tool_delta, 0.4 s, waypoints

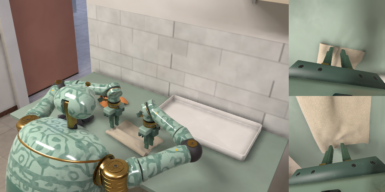R 45 939 1142, 0 100 -1, 65 1 76, 25. L -140 939 1308, -1 100 0, 65 1 76, 25. Base. Camera 972, 1 50 87, 100 -2 0

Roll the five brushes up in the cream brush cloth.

R501491488500501500532 L498491488500499501532 B500500501
